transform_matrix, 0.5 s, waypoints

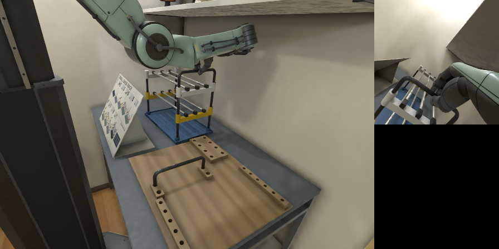R 18 641 356, -46 14 -88, -85 22 48, 8, tips 19 42 148, 31 69 150, 9 69 150, -13 52 67. Base. Camera 543 -35 524, -58 67 -46, 74 67 5
matrix: -0.264 -0.849 -0.459 0.018 -0.964 0.224 0.141 0.641 -0.017 0.480 -0.877 0.356; gripper: 0.008; thumb: 0.019 0.042 0.148; index: 0.031 0.069 0.150; middle: 0.009 0.069 0.150; ring: -0.013 0.052 0.067
base: 0.000 0.000 0.000

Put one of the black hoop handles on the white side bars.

matrix: -0.264 -0.849 -0.458 0.018 -0.964 0.225 0.140 0.640 -0.016 0.479 -0.878 0.349; gripper: 0.009; thumb: 0.019 0.041 0.148; index: 0.031 0.070 0.150; middle: 0.009 0.070 0.150
